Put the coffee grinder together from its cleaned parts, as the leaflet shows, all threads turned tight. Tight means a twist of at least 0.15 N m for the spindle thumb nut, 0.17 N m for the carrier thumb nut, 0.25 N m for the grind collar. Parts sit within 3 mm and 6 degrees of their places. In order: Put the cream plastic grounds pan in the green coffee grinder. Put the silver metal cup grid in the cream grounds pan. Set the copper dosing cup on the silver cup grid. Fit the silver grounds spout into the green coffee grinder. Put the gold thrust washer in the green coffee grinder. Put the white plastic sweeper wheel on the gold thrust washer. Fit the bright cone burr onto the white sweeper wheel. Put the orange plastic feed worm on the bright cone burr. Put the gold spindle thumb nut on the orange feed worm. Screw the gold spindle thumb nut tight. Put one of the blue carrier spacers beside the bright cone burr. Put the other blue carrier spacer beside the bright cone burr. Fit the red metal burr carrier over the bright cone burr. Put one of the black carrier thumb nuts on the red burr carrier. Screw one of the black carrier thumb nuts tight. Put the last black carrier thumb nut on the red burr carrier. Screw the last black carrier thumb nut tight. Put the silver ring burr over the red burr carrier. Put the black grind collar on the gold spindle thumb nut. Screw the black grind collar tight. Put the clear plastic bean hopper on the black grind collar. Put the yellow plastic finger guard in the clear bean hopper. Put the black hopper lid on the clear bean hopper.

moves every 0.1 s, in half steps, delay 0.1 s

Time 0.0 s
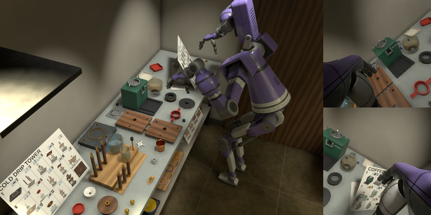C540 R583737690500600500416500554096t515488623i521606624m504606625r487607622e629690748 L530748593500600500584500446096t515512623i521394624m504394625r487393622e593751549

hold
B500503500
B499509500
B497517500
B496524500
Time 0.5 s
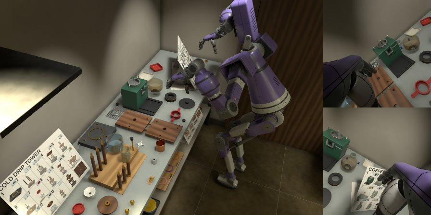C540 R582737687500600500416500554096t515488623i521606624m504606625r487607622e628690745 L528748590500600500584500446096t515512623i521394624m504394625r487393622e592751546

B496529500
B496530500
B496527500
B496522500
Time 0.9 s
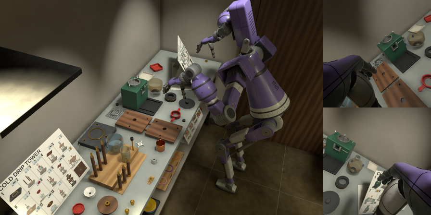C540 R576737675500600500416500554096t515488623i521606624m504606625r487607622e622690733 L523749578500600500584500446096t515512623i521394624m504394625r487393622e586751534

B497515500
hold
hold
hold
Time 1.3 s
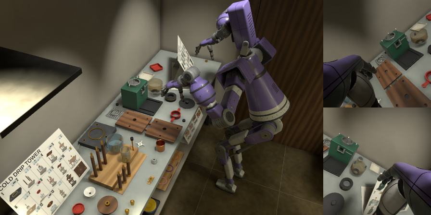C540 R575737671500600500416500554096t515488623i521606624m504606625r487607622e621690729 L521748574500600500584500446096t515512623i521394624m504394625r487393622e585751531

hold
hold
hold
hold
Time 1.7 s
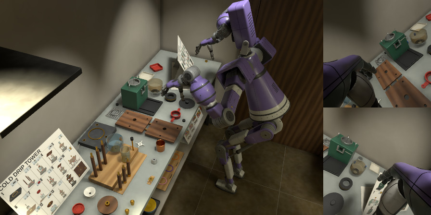C540 R575737671500600500416500554096t515488623i521606624m504606625r487607622e621690730 L522748575500600500584500446096t515512623i521394624m504394625r487393622e585751531

hold
hold
R502502496496502498500
R503504492490504499500
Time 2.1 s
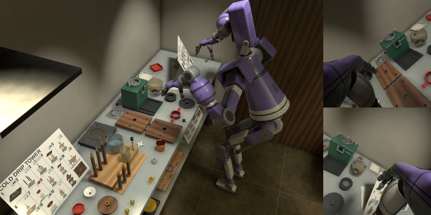C540 R575737671501600499416501554096t515488623i521606624m504606625r487607622e621690730 L522748575500600500584500446096t515512623i521394624m504394625r487393622e585751531

R505508488484508497500e502504506
R507510483475512494500e505504508
R510512477467516491500e505508512
R514512471461520489500e505510514
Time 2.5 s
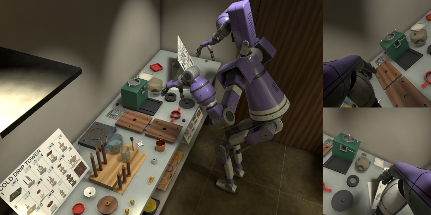C540 R577739666504597477423518561096t515488623i521606624m504606625r487607622e622691732 L522748575500600500584500446096t515512623i521394624m504394625r487393622e585751531

R515510465457526486500e505512516
R517506458448532482500e505516518
R520502452442538477500e508518521
R520494450439544471500e508518521
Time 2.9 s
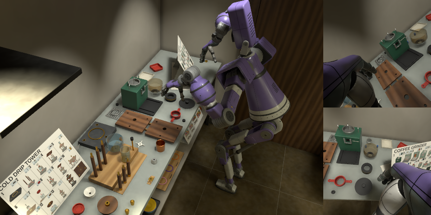C540 R581740656507583445441548565096t515488623i521606624m504606625r487607622e623694735 L522748575500600500584500446096t515512623i521394624m504394625r487393622e585751531

R518486450435550463500e510520523
R516476449430556456500e510524525
R512466451429562448500e510526525
R506456455429566438500e508528523
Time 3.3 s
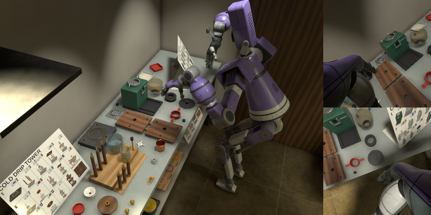C540 R584733644496544410488589544096t515488623i521606624m504606625r487607622e625699740 L522748575500600500584500446096t515512623i521394624m504394625r487393622e585751531

R497448462428570428500e510530525
R488440471425572418500e510532523
R477436484426570410500e512534525
R466432497423568400500e512534523
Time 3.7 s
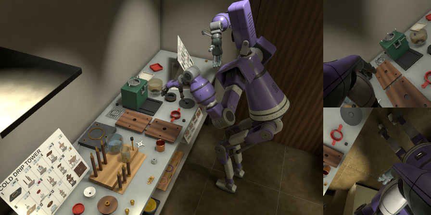C540 R580719637458506409552583481096t515488623i521606624m504606625r487607622e627705745 L522748575500600500584500446096t515512623i521394624m504394625r487393622e585751531

R454430508419566390500
R444428525414566381500
R433432544408562377500
R427440560408556385500
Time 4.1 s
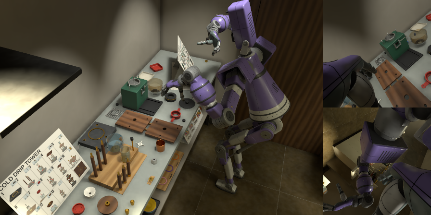C540 R567704643423511437562490422096t515488623i521606624m504606625r487607622e631712750 L522748575500600500584500446096t515512623i521394624m504394625r487393622e585751531

R426454574412554401500
R431468588421556418500
R438484603434560431500e538512519
R449496617447562442500e540512519
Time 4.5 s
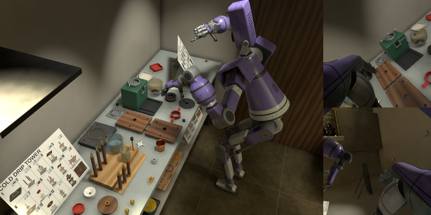C540 R550697666415537462491420441096t515488623i521606624m504606625r488607622e638716754 L522748575500600500584500446096t515512623i521394624m504394625r487393622e585751531

R463510630460564449500e542514519
R480524642470564454500e550512518
R498534649476564456500e556510517
R518542649480562453500e557510515
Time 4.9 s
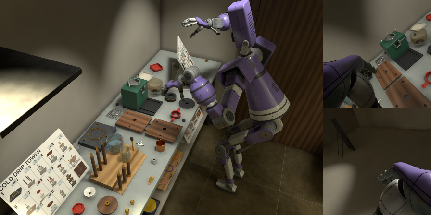C540 R547703694419558487447420473096t515488623i521606624m504606625r487607622e648718758 L522748575500600500584500446096t515512623i521394624m504394625r487393622e585751531

R538548639484556453500e559508513
R557554630486552453500e559508509
R570554615488544453500e557510507
R578552596490538453500e553508506
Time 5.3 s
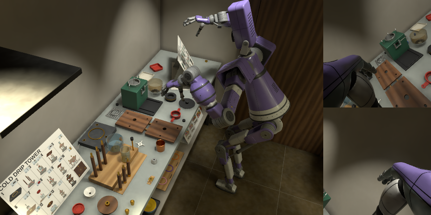C540 R559715722443582505418443508096t515488623i521606624m504606625r487607622e661721760 L522748575500600500584500446096t515512623i521394624m504394625r487393622e585751531

R585548579490532455500e550504502
R590544563490526457500e546506500
R589540551491522461500e540508499
R584532539491518465500e538508499
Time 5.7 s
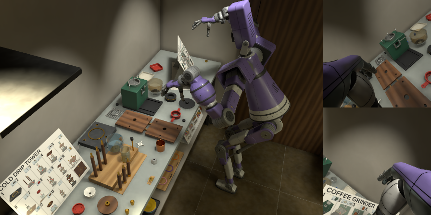C540 R579726737472596506409472530096t515488623i521606624m504606625r487607622e672723760 L522748575500600500584500446096t515512623i521394624m504394625r487393622e585751531

R577528530493514466500
R568522520494510470500
R555516513494506476500
R545512510497504482500
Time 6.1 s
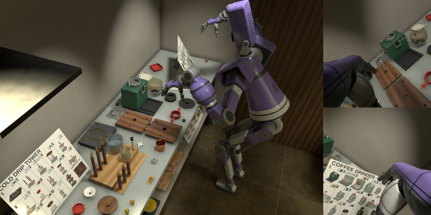C540 R594731741493600501408493538096t515488623i521606624m504606625r488607622e678724760 L522748575500600500584500446096t515512623i521394624m504394625r487393622e585751531

R533508507497504486500
R518504504
R508502501500500496500
hold
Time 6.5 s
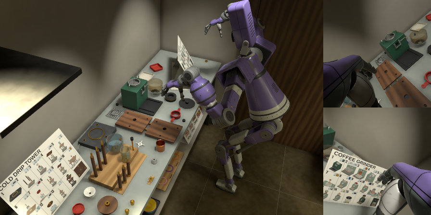C540 R600732742500600500408500540096t515488623i521606624m504606625r487607622e680724759 L522748575500600500584500446096t515512623i521394624m504394625r487393622e585751531

hold
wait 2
L500500502
L499502506502500500500
L499504510504502500500e494506504
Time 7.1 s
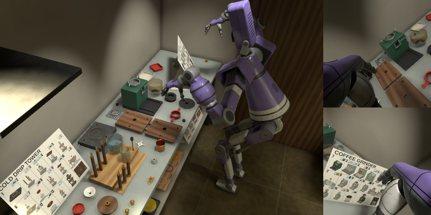C540 R599732742500600500408500540096t515488623i521606624m504606625r488607622e680724759 L522748575500600501584500446096t515512623i521394624m504394625r487393622e585751531

L499504514504502498500e489508507
L497506516504502498500e489508507
L496506520506502498500e489510507
L496506526508502497500e487512509
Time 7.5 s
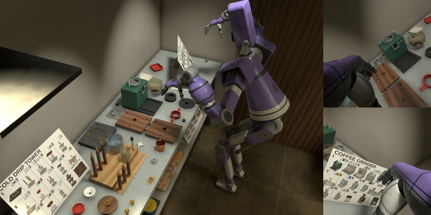C540 R599732742500600500408500540096t515488623i521606624m504606625r488607622e680724759 L521750579502600504584501445096t515512623i521394624m504394625r487393622e583753532

L497506530508504497500e483512511
L497506534508504497500e483512511
L497504538508504497500e479512514
L497502540508506497500e475510516
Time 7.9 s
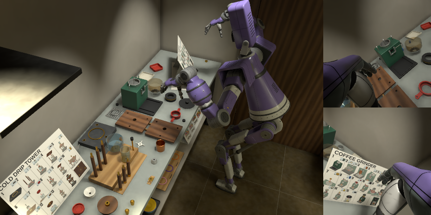C540 R599732742500600500408500540096t515488623i521606624m504606625r488607622e680724759 L520751588504599510582502442096t515512623i521394624m504394625r487393622e578756535

L498500544508506497500e473510518
L500500548508508497500e472508520
L500498550508508497500e472506520
L500494552506508498500e468504523
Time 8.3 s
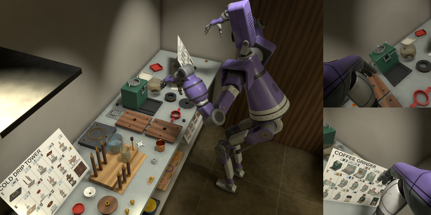C540 R599732742500600500408500540096t515488623i521606624m504606625r488607622e680724759 L520751597507599515579503438096t515512623i521394624m504394625r487393622e572757539

L502492554506508498500e466502525
L505490556506508498500e466500525
L507488556504508498500e466496525
L509484555504508500500e468492525
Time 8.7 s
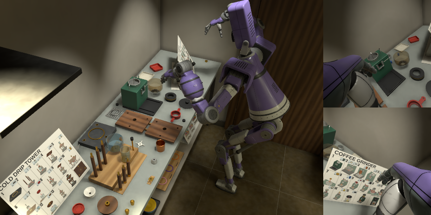C540 R599732742500600500408500540096t515488623i521606624m504606625r488607622e680724759 L522748611510598517574504433096t515512623i521394624m504394625r487393622e565756544

L510484553502508500500e468490525
L510484551500508500500e468486525
L512482549500506500500e472482520
L512480545500506502500e472480524
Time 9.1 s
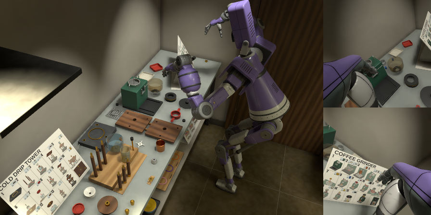C540 R599732742500600500408500540096t515488623i521606624m504606625r487607622e680724759 L524745621511598516571504430096t515512623i521394624m504394625r487393622e558752549

L514480543498506502500e474478522
L513482539498504502500e478472520
L515482535496502502500e479470518
L515482533496502504500e485466511
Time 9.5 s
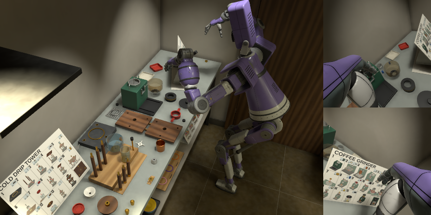C540 R599732742500600500408500540096t515488623i521606624m504606625r488607622e680724759 L527741629510599513569503427096t515512623i521394624m504394625r487393622e553746554

L514484529496500504500e489464509
L514484523494500502500e489466509
L512484519494498502500e491468507
L509486515496498504500e495468506
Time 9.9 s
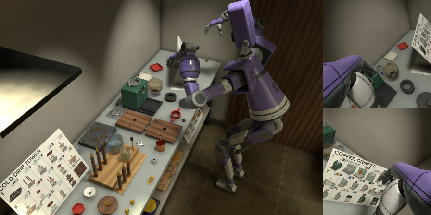C540 R599732742500600500408500540096t515488623i521606624m504606625r487607622e680724759 L530737635507599508569501428096t515512623i521394624m504394625r487393622e550739556

L509488513496498504500e498466502
R500498500 L509488509494496504500e498466502
L508490505494494502500e498472502
L506492505496496502500e500474500
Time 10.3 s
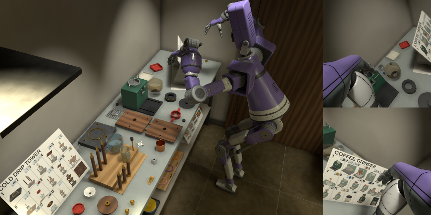C540 R599732742500600500408500540096t515488623i521606624m504606625r487607622e680724759 L532735636504600504571500430096t515512623i521394624m504394625r487393622e549732557

Re502500500 L504492504496496504500e502476498
L504492502496496504500e504478500
L504494500496494502500e504478500
L502494500
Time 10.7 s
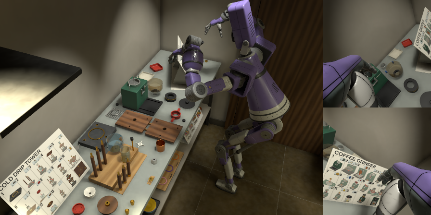C540 R599732742500600500408500540096t515488623i521606624m504606625r488607622e680724759 L533733637501600501574500432096t515512623i521394624m504394625r487393622e550727557

L502496500498496502500e504484500
L500496500498496502500e504486498
L500496498e504490498
L502498498498498500500e502494498
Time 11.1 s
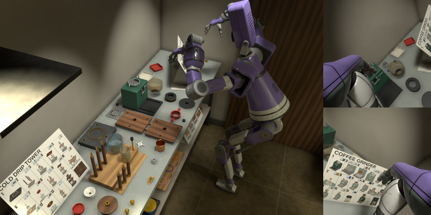C540 R599732742500600500408500540096t515488623i521606624m504606625r487607622e680724759 L533732637500600500575500434096t515512623i521394624m504394625r487393622e551724557

hold
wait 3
Lr500502501
Li501500500m501500500r500525500
Li502500500m502500500r501555484
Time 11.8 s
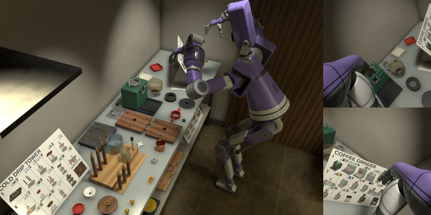C540 R599732742500600500408500540096t515488623i521606624m504606625r488607622e680724759 L533732637500600500576500434096t515512623i521394624m504394625r487394622e551724557

Lr502560458
Li502500500r503540445
Lr502513463
Lr501502483
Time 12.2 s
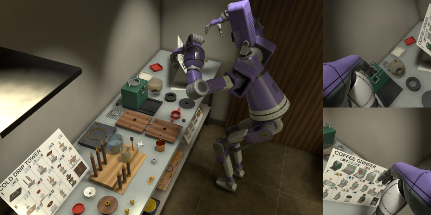C540 R599732742500600500408500540096t515488623i521606624m504606625r488607622e680724759 L533732637500600500576500434096t515512623i523395624m506394625r490460576e551724557

Lr500500495
B500500499
B500502494
B501505485
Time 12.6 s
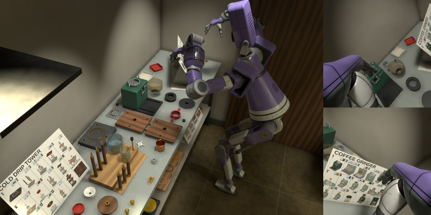C540 R600732742500600500408500540096t515488623i521606624m504606625r488607622e681724759 L533732637500600500575500434096t515512623i524395624m506394625r490460566e550724557

B501509474
B501513464
B502516456
B502518448
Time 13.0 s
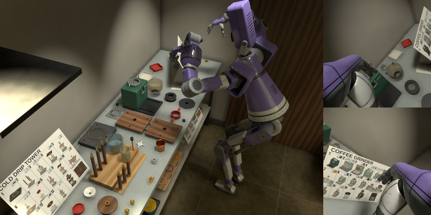C540 R607732743500600500412500548096t515488623i521606624m504606625r488607622e690724752 L531732644500600500569500428096t515512623i524395624m506394625r490460566e539724564

B503520441
B503523433
B503525429
B504526423
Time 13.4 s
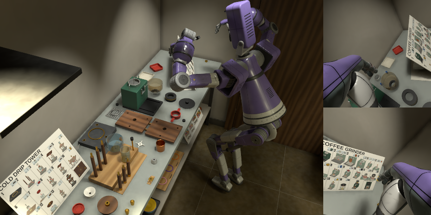C540 R624732743500600500424500566096t515488623i521606624m504606625r487607622e706724735 L529732662500600500552500415096t515512623i524395624m506394625r490460566e522724581

B504527420
B504528420
B504528421
B504526424
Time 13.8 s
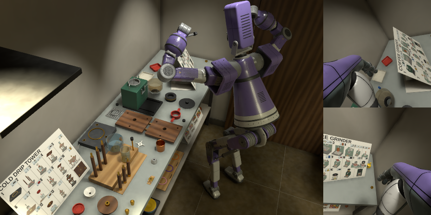C540 R643732738500600500442500582096t515488623i521606624m504606625r488607622e721724711 L531732683500600500530500405096t515512623i524395624m506394625r490460566e505724606

B504526425
B504524430
B504523433
B503520440
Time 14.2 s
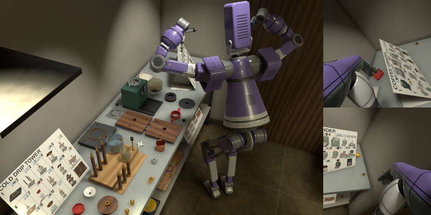C540 R657732732500600500459500591096t515488623i521606624m504606625r487607622e729724687 L537732699500600500511500401096t515512623i524395624m506394625r490460566e495724631

B502518448
B501515457
B501512466
B501508476
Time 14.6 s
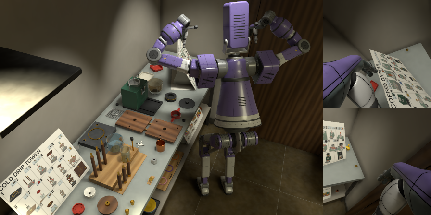C540 R667732725500600500474500596096t515488623i521606624m504606625r487607622e731724671 L543732710500600500496500400096t515512623i524395624m506394625r490460566e492724648

B501505485
hold
hold
hold
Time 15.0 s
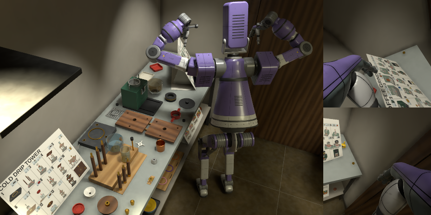C540 R670732723500600500477500597096t515488623i521606624m504606625r488607622e731724668 L545732713500600500492500400096t515512623i524395624m506394625r490460566e492724651

hold
hold
L482516505502490500500t500496501i500507501m500504500
L465532511502480500500t500491501i500512501m500509500
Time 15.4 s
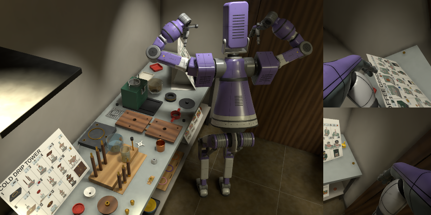C540 R670732723500600500477500597096t515488623i521606624m504606625r487607622e731724668 L542734714500600500498500400096t515510624i524399625m506396625r490460566e491724650

L449546516504474500500t500489501i500514501m500512500
L441552519506470500500t500487500i500512500m500512500
L436558521506466501500t500488500i500511500m500512500
L436558521506466501500t500487500i500511500m500512500
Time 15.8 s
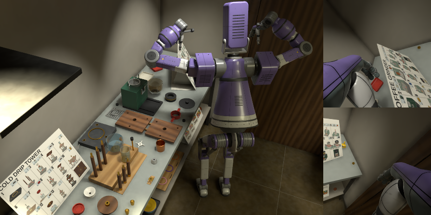C540 R670732723500600500477500597096t515488623i521606624m504606625r488607622e731724668 L530746718499600504521504402067t515495624i524415626m506411625r490460566e489729642

L436556521506466501500t500486500i500511500m500512500
L436556521504464504500t500487500i500512500m500512500
L437556519504466504500t500489500i500512500m500512500
L438558521506466503500t500491500i500512500m500512500
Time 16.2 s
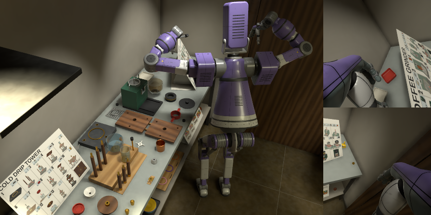C540 R670732723500600500477500597096t515488623i521606624m504606625r487607622e731724668 L517757722497600506542507410040t515481624i524427626m506424625r490460566e488733637

L438558521506466503500t500491500i500506500m500511500
L436558521504466504500t500492500i500504500m500505500
L438556521504466504500t500497500m500504500
L438556521504466504500t500501500i500502500m500501500
